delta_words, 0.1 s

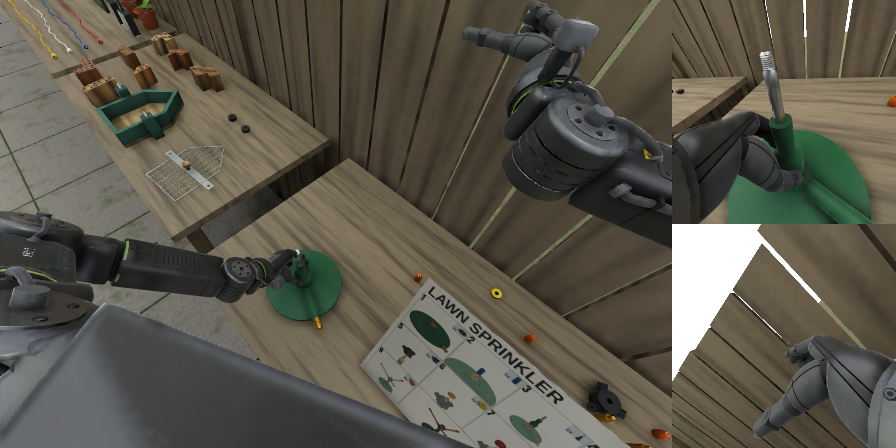R 202 169 403, -46 -1 89, 89 -5 46, 81, tips 13 -10 103, 18 89 104, 3 90 105, -11 90 102, -24 88 86. L -85 705 321, 51 86 -8, -17 1 -99, 31, tips 12 -16 104, 20 -60 105, 4 -60 105, -9 -34 50, -18 -33 45. Base. Camera 770, 0 83 56, 100 0 0

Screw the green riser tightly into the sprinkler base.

R right 1 away 1 tipaway 0 L away 1 cw 34 close 15t501484496i499509498m500508498r500500499l500500499 B500500500
